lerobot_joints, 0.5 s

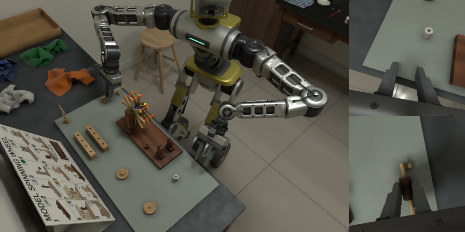R joints 80 65 -84 123 71 -85 -109, 415 -265 53, 25 -6 -97, -23 -97 1, 19. L joints 86 72 -98 129 43 -63 61, 462 270 63, 65 0 -76, -12 -99 -10, 31. Torso joints 307. Base. Camera 944 473 938, -52 -36 -77, -59 81 2
{"right_j1.pos": 80.2, "right_j2.pos": 65.1, "right_j3.pos": -84.2, "right_j4.pos": 122.9, "right_j5.pos": 70.6, "right_j6.pos": -85.1, "right_j7.pos": -108.5, "right_grip.pos": 17, "left_j1.pos": 85.7, "left_j2.pos": 72.4, "left_j3.pos": -98.4, "left_j4.pos": 129.3, "left_j5.pos": 43.1, "left_j6.pos": -62.7, "left_j7.pos": 61.0, "left_grip.pos": 28, "t1.pos": 306.7, "forward.pos": 0.0, "left.pos": 0.0, "turn_left.pos": 0.0}

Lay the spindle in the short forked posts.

{"right_j1.pos": 86.2, "right_j2.pos": 49.9, "right_j3.pos": -84.9, "right_j4.pos": 136.3, "right_j5.pos": 75.1, "right_j6.pos": -96.0, "right_j7.pos": -81.7, "right_grip.pos": 0, "left_j1.pos": 86.3, "left_j2.pos": 72.6, "left_j3.pos": -98.1, "left_j4.pos": 129.5, "left_j5.pos": 43.9, "left_j6.pos": -63.0, "left_j7.pos": 60.6, "left_grip.pos": 28, "t1.pos": 302.5, "forward.pos": 0.0, "left.pos": 0.0, "turn_left.pos": 0.0}
